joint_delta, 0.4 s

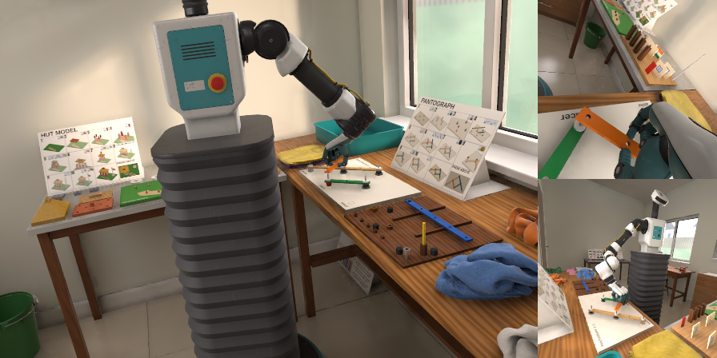R joints 0 41 86 76 -71 -66, 379 -386 61, -1 2 -100, 53 85 1, 6, tips 18 32 106, 19 61 108, 6 45 62, -10 43 56, -22 42 51. Torso joints 443. Base. Camera -1262 -156 634, 94 2 -34, -3 -99 -12

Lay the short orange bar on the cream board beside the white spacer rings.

R492491500485522495494t500506497i501491496m500499501r500500500l501499501 B500500500
